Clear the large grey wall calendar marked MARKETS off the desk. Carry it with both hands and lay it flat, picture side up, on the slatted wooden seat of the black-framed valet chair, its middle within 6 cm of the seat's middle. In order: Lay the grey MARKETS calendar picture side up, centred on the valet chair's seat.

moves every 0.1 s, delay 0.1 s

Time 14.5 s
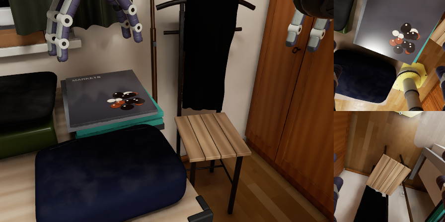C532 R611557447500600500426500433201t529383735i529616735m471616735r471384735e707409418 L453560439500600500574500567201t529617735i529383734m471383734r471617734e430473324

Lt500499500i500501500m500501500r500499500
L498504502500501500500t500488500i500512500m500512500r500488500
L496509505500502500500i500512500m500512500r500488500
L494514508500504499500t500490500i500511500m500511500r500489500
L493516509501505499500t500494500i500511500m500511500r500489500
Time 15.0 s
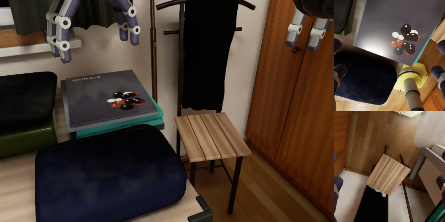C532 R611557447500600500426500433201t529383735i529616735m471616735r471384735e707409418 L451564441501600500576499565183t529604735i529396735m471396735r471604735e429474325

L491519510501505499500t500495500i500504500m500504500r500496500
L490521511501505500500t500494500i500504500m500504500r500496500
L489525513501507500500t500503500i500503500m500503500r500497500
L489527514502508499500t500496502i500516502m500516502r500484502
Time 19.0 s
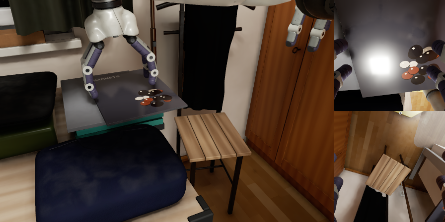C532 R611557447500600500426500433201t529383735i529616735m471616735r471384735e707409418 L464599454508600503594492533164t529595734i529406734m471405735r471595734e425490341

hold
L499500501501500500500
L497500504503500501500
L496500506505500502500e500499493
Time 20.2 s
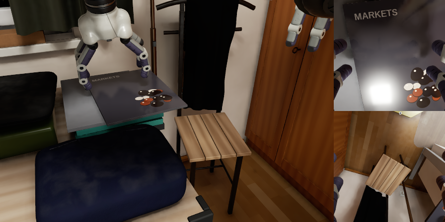C532 R611557447500600500426500433201t529383735i529616735m471616735r471384735e707409419 L455594468500594535596490526164t529595734i529404735m471405735r471595734e427479329

L497481512518505503500
L499478510518506503500
L503475508518507502500
L507473505518508501500
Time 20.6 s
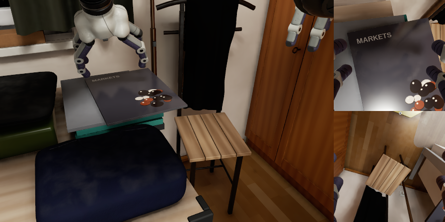C532 R611557447500600500426500433201t529383735i529616735m471616735r471384735e707409419 L455585474500582557598489515164t529595734i529404735m471405735r471595734e431472319

L511472502518509501500
L515471498517509501500e513482472
L517471496516509500500e513482474
L520471493515509499500e513484475
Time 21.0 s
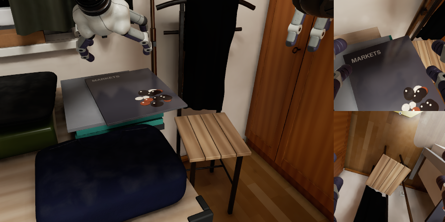C532 R612557447500600500426500433201t529383735i529616735m471616735r471384735e707409419 L461572474508566575599489500164t529595734i529405735m471405735r471595734e436465307

L523471490514510499500
L524473488513510499500
L524475487512509498500
L523478486510508498500e512488484
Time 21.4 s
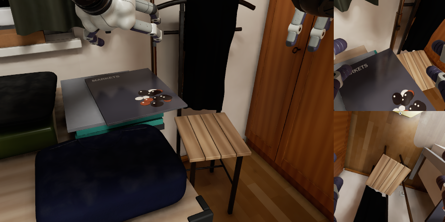C532 R611557447500600500426500433201t529383735i529616735m471616735r471384735e707409419 L472559470519550585598490484164t529595734i529405735m471405735r471595734e441460296

L522480487509508498500e510488486
L520482488508507498500
L517486489506506498500
L513489490505505498500
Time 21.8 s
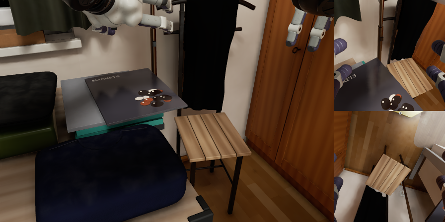C532 R611557447500600500426500433201t529383735i529616735m471616735r471384735e707409419 L480550464528539588596490474164t529595734i529405735m471405735r471595734e445458290

L510492493504504499500
L505496496
L502499499
L501500500500501499500
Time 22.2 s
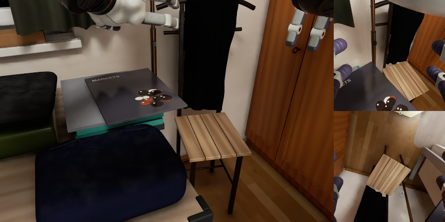C532 R611557447500600500426500433201t529383735i529616735m471616735r471384735e706409419 L483548462531536588595491470164t529595734i529405735m471405735r471595734e446456288

hold
hold
L495504504498502499500e499488515
L491509507495503498500e499474530
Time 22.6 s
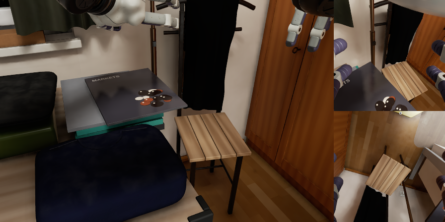C532 R611557447500600500426500433201t529383735i529616735m471616735r471384735e706409419 L483548462533536587594489469164t529595734i529405735m471405735r471595734e446454291

L491513509493504497500e499468539
L495512508493504496500e500471541
L497511506493504495500
L498511506492503494500
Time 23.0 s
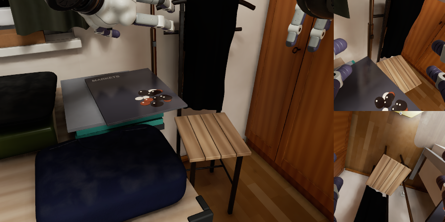C532 R611557447500600500426500433201t529383735i529616735m471616735r471384735e706409418 L481554465541543580591480465164t529595734i529405735m471405735r471595734e446440309

L501512507491503492500
L504513506490503491500
L507513504489503489500
L510512503488503488500
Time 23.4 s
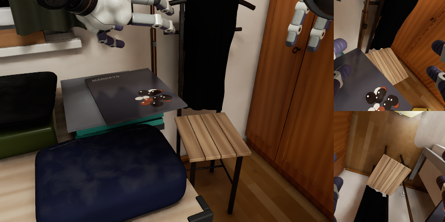C532 R611557447500600500426500433201t529383735i529616735m471616735r471384735e706409418 L483560467551548571585461465164t529595734i529405735m471405735r471595734e447433327

L513512501487503487500
L516512500487502488500
L518511499487502488500
L520509497487502488500
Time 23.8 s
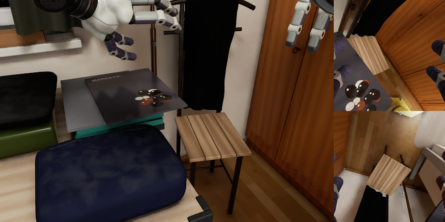C532 R611557447500600500426500433201t529383735i529616735m471616735r471384735e706409418 L491565466565549558572436474164t529595734i529405735m471405735r471595734e448430345

L520509495487501487500
L521508494487501487500
L523508491487501487500
L523507491487501487500
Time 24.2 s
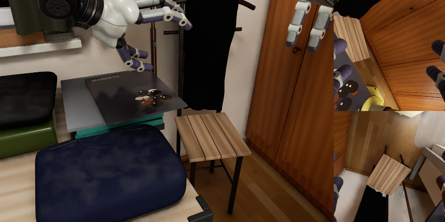C532 R611557447500600500426500433201t529383735i529616735m471616735r471384735e706409418 L500568463574547549560421486164t529595734i529405735m471405735r471595734e449431357

L523506488487500486500
L522505485487500486500
L521504482488501486500
L520503480488501486500
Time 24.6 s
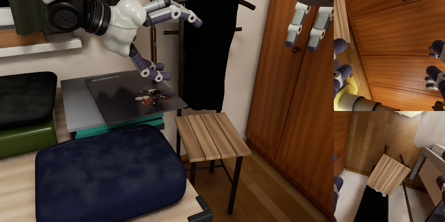C532 R611557447500600500426500433201t529383735i529616735m471616735r471384735e706409418 L510570456583539540541409504164t529595734i529405735m471405735r471595734e448435365

L518502478489500486500
L517502476489500485500
L517501473489500485500
L516501471489500484500
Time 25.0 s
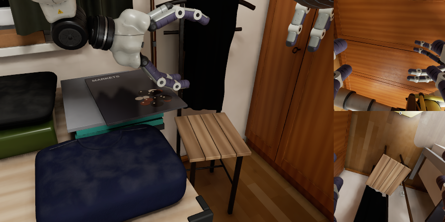C532 R611557447500600500426500433201t529383735i529616735m471616735r471384735e707409418 L519570444590525535518404523164t529595734i529405735m471405735r471595734e445440368

L515501470490500485500
L515502470491500486500
L514501473492501488500
L511501478493501491500
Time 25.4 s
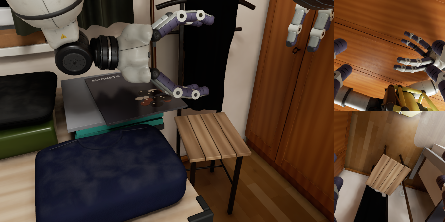C532 R611557447500600500426500433201t529383735i529616735m471616735r471384735e707409419 L525570433593513534500406535164t529595734i529405735m471405735r471595734e441447368

L506501488496501495500
L502500495
hold
hold
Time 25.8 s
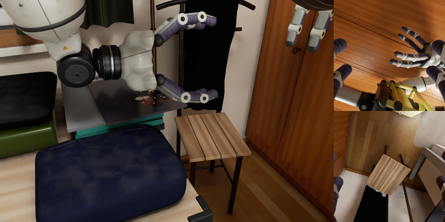C532 R611557447500600500426500433201t529383735i529616735m471616735r471384735e707409418 L526570430594510534496408538164t529595734i529405735m471405735r471595734e440449368

L504501493497500497500t500496500i500503500m500502500r500496500
L509501484494499493500t500487500i500512500m500511500r500487500
L514501475492498491500
L518501469490498489500i500512500m500511500r500487500
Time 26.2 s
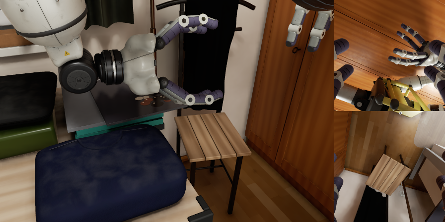C532 R611557447500600500426500433201t529383735i529616735m471616735r471384735e707409418 L531570422594503535486413546142t529583734i529415735m471415735r471583734e439452368

L523501464488498488500t500497500i500512500m500511500r500487500
L525500462486498487500t500497500i500512500m500511500r500487500
L526498462486498487500t500495500i500512500m500511500r500487500
L526497462486499488500t500492500i500512500m500511500r500488500
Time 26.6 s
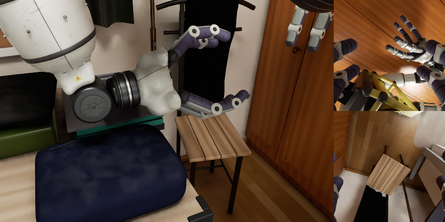C532 R611557447500600500426500433201t529383735i529616735m471616735r471384735e707409419 L540570408591494540469426560126t529579734i529428735m471426735r471569734e435460368

L527496463486498487500t500491500i500512500m500512500r500488500
L526497466486498487500t500491500i500512500m500512500r500488500
L526500470487497487500t500489500i500512500m500512500r500488500
L526503472488496487500t500488500i500512500m500512500r500488500
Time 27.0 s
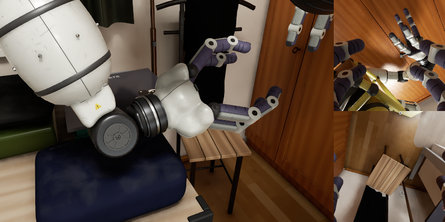C532 R611557447500600500426500433201t529383735i529616735m471616735r471384735e707409418 L551568393586485548452448570099t529567734i529443735m471441735r471555734e430474365

L526508476490495487500t500488500i500512500m500512500r500488500e486555483
L524513480493494488500t500488500i500512500m500512500r500488500
L524515485496494490500t500488500i500512500m500513500r500488500
L526515490498494493500t500488500i500512500m500513500r500489500
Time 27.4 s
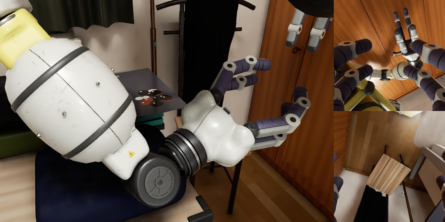C532 R611557447500600500426500433201t529383735i529616735m471616735r471384735e707409418 L563573384575474561433468567064t529549734i529459735m471458735r471538734e425503351

L527515493499494494500t500489500i500505500m500512500r500495500
L528514496500494495500t500489500i500505500m500506500r500496500
L531511501503493496500t500494500i500501499m500502499r500499500e510560467
L535507506504492497500t500495499i500512497m500510497r500489498e516564476
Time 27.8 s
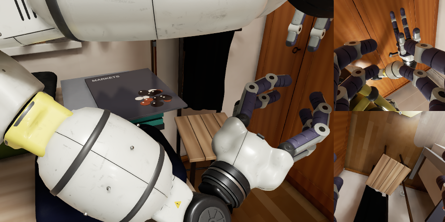C532 R611557447500600500426500433201t529383735i529616735m471616735r471384735e707409419 L574577383564466569424473559047t529537734i529465734m471466735r471533734e428532333

L538504509505492498500t500496500i500503500m500501500r500499500e522566482
L538499513507492500500i500500501e524561487
L540495517508491501500t500499500i500501500m500501500r500500499e529561486
R500500500 L539492521508490503500t500492497i500513496m500513496r500488496
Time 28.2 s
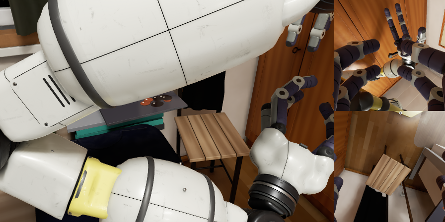C532 R611557447500600500426500433201t529383735i529616735m471616735r471384735e706409418 L590576389552456573414471543039t529534734i529469734m471469734r471531734e440563324

L537490525509488505500t500499501i500499501m500499501r500502501
L534491527509487507500t500501501
L528493528507486510500m500492502
L520498526505486512500
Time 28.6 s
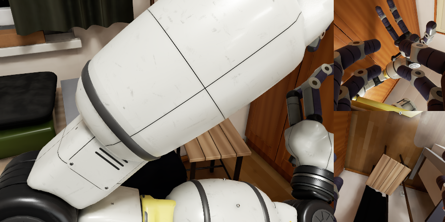C532 R611557447500600500426500433201t529383735i529616735m471616735r471384735e706409418 L604572400539449577410460519038t529533734i529469735m471469735r471532734e458587316

L513504524503487514500
L507510522501487515500m500499500
L502512520501487515500
L498515519500487515500
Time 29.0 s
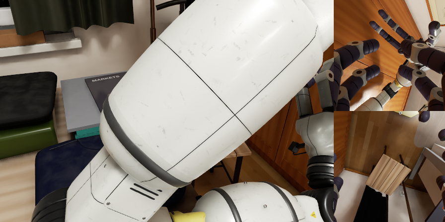C532 R611557447500600500426500433201t529383735i529616735m471616735r471384735e707409419 L607575410532452582418442498039t529533734i529468735m471468734r471532735e469596309

L493517519499487515500
L489518519498486515500
L486518518498486514500
L483517518497485514500
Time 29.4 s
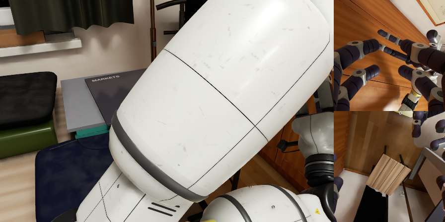C532 R611557447500600500426500433201t529383735i529616735m471616735r471384735e707409419 L603582418525458587434427483039t529533734i529468735m471467734r471532735e474598302

L479516519497484513500
L475513518497484512500
L472513519497483511500
L469512518497482510500
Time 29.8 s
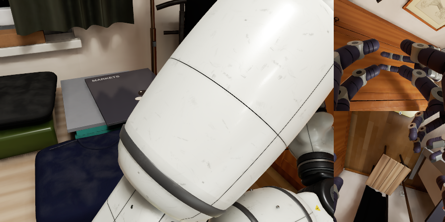C532 R611557447500600500426500433201t529383735i529616735m471616735r471384735e707409419 L590589428509464593456415471039t529533734i529468735m471467734r471532735e480599294

L467510516497481509500
L464509514497481508500
L463510512496481507500
L462510509496480506500
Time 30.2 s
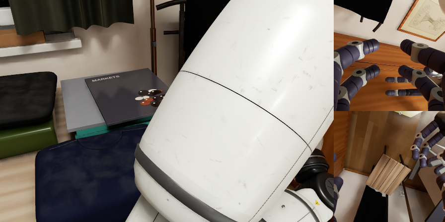C532 R611557447500600500426500433201t529383735i529616735m471616735r471384735e707409419 L576592433491467594473410466039t529533734i529468735m471467734r471532735e489601286

L462510506495480506500e531508481
L462511503495480505500e532508482
L462512501495480504500e535507482
L464513498494480504500e537507483
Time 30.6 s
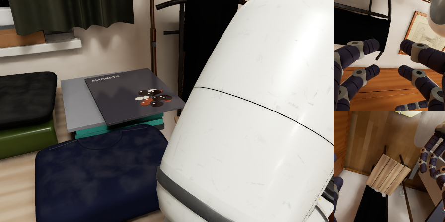C532 R611557447500600500426500433201t529383735i529616735m471616735r471384735e707409419 L559597434468470590490407466039t529533734i529468735m471467734r471532735e501603279

L464513495493480504500e538507484
L464515492493479503500e540507485
L465515490493480502500
L467514488494480502500
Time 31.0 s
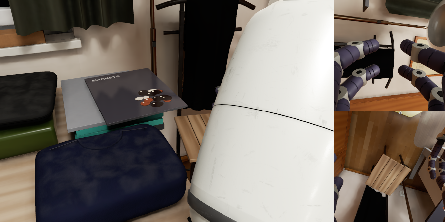C532 R611557447500600500426500433201t529383735i529616735m471616735r471384735e706409419 L541604430443476579505403475039t529533734i529468735m471467734r471532735e514605273

L465515486493479502500
L468513486493481502500
L471511485494483501500
L475510486495485501500
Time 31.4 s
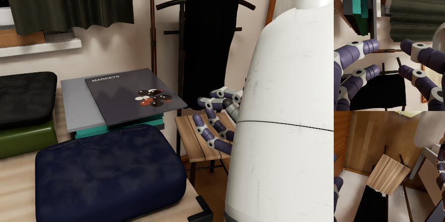C532 R611557447500600500426500433201t529383735i529616735m471616735r471384735e707409419 L527609423426480564514402485039t529533734i529468735m471467734r471532735e529607270

L481507489496488500500
L488505493498492500500
L494502497499496500500
hold
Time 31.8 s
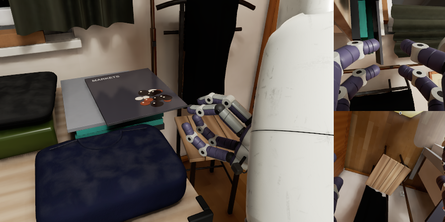C532 R611557447500600500426500433201t529383735i529616735m471616735r471384735e706409419 L522611420420481557516402489039t529533734i529468735m471467734r471532735e535608269

L500500500
hold
R495499500500498501500t500512500i500488500m500488500r500512500
R486497500499495502500
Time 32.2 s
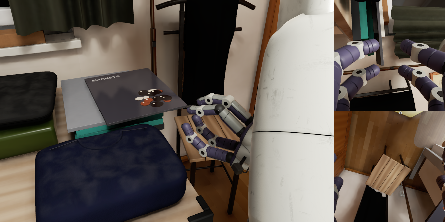C532 R611557447499600500427499432200t529387735i529613735m471613735r471387735e706409419 L522611420420481557516402490039t529533734i529468735m471467734r471532735e535608269

R475495500499492503500t500510499i500489499m500489499r500511499
R466493501498490504500t500506499i500490499m500490499r500510499
R460493501497488505500t500505500i500489500m500489500r500511500
R456493502497486507500t500506500i500488500m500488500r500512500
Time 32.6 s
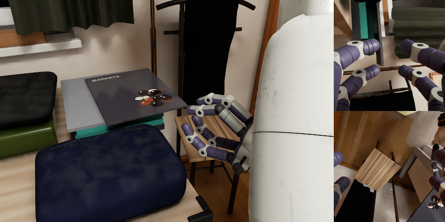C532 R597554447495600496438494422171t529399734i529597734m471597734r471403734e703416425 L522611420420481557515402490039t529533734i529468735m471467734r471532735e536608269

R453495503496485508500t500508500i500488500m500488500r500512500
R453496503496485509500t500508500i500488500m500488500r500512500
R454499504495485510500t500508500i500488500m500488500r500512500
R457502505494486511500t500508500i500488500m500488500r500512500
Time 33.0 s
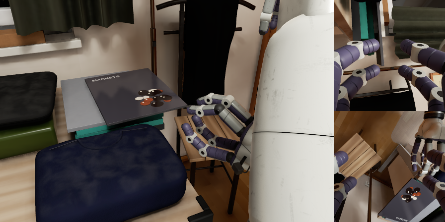C532 R576552448486598487460482410146t529409734i529582734m471582734r471418734e697430436 L522611420420482557515402490039t529533734i529468735m471467734r471532735e536608269

R469503505496490509500t500509500i500488500m500488500r500512500
R485502503498496506500t500510500i500488500m500488500r500512500
R496500500t500510500i500488500m500488500r500512500
R501499500501501502500t500510500i500488500m500488500r500512500
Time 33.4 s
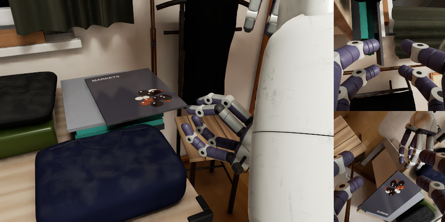C532 R568552449480596480470475408119t529422734i529567734m471567734r471433734e695439441 L522611420420481557515402490039t529533734i529468735m471467734r471532735e535608269

Rt500510500i500488500m500488500r500512500
R500501500t500510500i500488500m500488500r500512500
Rt500512500i500488500m500488500r500512500
Rt500512500i500488500m500488500r500512500
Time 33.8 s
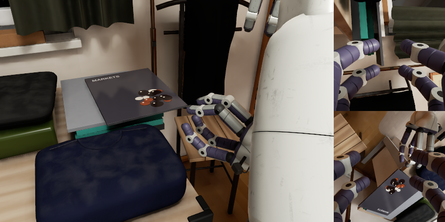C532 R568553449479596481470475408087t529438734i529550735m471550735r471450734e696439441 L522611420420481557516402490039t529533734i529468735m471467734r471532735e535608269

Rt500512500i500488500m500488500r500512500
Rt500512500i500489500m500489500r500511500
Rt500512500i500495500m500495500r500505500
Rt500512500i500497500m500497500r500503500
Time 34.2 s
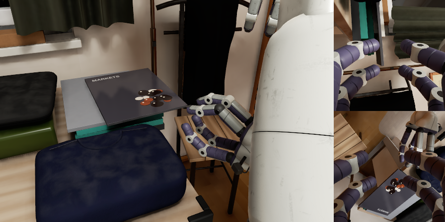C532 R568553449479596481470475408060t529453734i529539734m471539734r471461734e696438441 L522611420420481557516402490039t529533734i529468735m471467734r471532735e535608269

Rt500506500
Rt500504499i500489498m500489498r500511498
Rt500504500i500499500m500499500r500501500
R495500500499498502500t500508498i500490497m500490497r500510497
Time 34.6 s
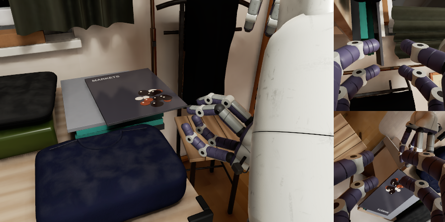C532 R567552449479596481470475408047t529461734i529534734m471534734r471466734e696438441 L522611420420481557516402490039t529533734i529468735m471467734r471532735e535608269

R487500500497495504500t500503501i500505501m500505501r500495501
R479502500496492507500t500500501r500496501
R473504500495490509500i500506502m500506502
R473505501494489511500
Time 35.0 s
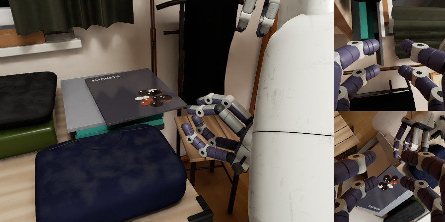C532 R558553448472592472486467407049t529462735i529537735m471537735r471463734e694449446 L522611420420481557515402490039t529533734i529468735m471467734r471532735e536608269

R472506503493489512500
R475509506493490513500
R475511506493490515500
R478514507492492515500
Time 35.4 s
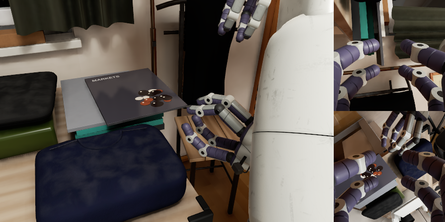C532 R547556450463583458506457410049t529462735i529537735m471537735r471463734e691470454 L522611420420482557515402490039t529533734i529468735m471467734r471532735e536608269

R480516508491494515500
R482519509491496516500
R484523511491498516500
R485525512490501516500
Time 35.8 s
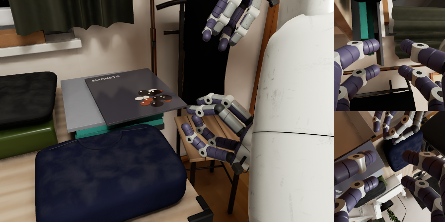C532 R538564453449564443525448419049t529462735i529537735m471537735r471463734e690495458 L522611420420482557515402490039t529533734i529468735m471467734r471532735e536608269

R486528511489503515500
R487529510488505514500
R487529510487507512500
R487529510487509510500
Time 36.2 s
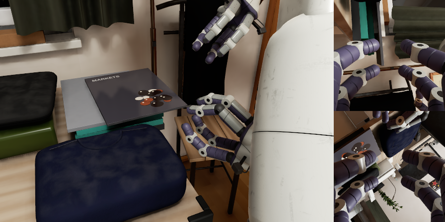C532 R533574457437545437531440426049t529462735i529537735m471537735r471463734e690521457 L522611420420482557515402490039t529533734i529468735m471467734r471532735e535608269

R487527509486510508500
R488526508486511506500
R489525507486512503500
R490524507485512500500
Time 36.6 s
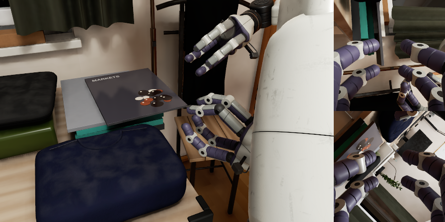C532 R527584461425525439527428437049t529462735i529537735m471537735r471463734e689541452 L522611420420482557515402490039t529533734i529468735m471467734r471532735e535608269

R491522507485511498500
R491521506485511496500
R492519506486510495500
R494517506486510494500
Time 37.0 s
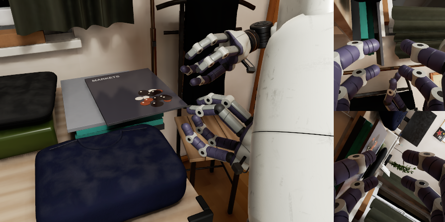C532 R523593464418516446515414452049t529462735i529537735m471537735r471463734e689551448 L522611420420481557515402490039t529533734i529468735m471467734r471532735e535608269

R494517505486509493500
R495517504486509492500
R495516504486509492500
R496516504486509493500
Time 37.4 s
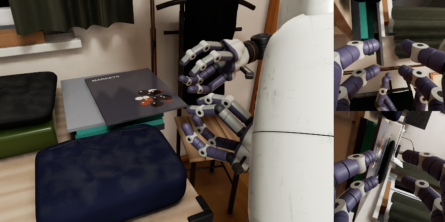C532 R520600466413514454500404471049t529462735i529537735m471537735r471463734e691556447 L522611420420481557516402490039t529533734i529468735m471467734r471532735e535608269

R495517502486508493500
R494517501487509494500
R493515500489510497500
R493514499492509499500
